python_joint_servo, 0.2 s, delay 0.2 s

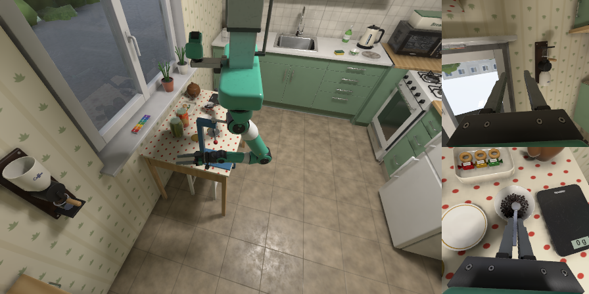R joints 77 8 90 -152 72 -49, 196 -583 83, 52 -31 -79, -51 -86 0, 8. L joints 6 -38 136 5 -14 -5, 318 229 285, 99 8 -10, -8 100 0, 38. Torso joints 324. Base. Camera 28 905 1174, 5 -66 -75, -100 -7 0
right.servo_j([1.348, 0.148, 1.567, -2.661, 1.262, -0.854])
right.gripper.move(0.008)
left.servo_j([0.107, -0.661, 2.373, 0.094, -0.243, -0.092])
left.gripper.move(0.038)
torso.move(0.324)
base.move(0.000, 0.000, 0.000)

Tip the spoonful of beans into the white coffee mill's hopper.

right.servo_j([1.347, 0.233, 1.578, -2.737, 1.508, -0.624])
right.gripper.move(0.000)
left.servo_j([0.105, -0.661, 2.373, 0.089, -0.243, -0.088])
